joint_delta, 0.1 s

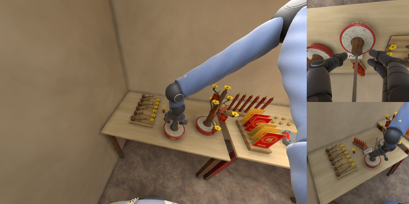R joints 115 22 -128 135 -68 -22 124, 615 -130 183, 39 -12 -91, 29 96 0, 59, tips 0 -41 176, 15 40 178, -15 40 178. Torso joints 619. Base. Head 3 41. Camera 140 0 782, 75 4 -66, 5 -100 0

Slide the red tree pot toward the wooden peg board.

R490502496492503491491501t500500500i500500499m500500499 B500500500
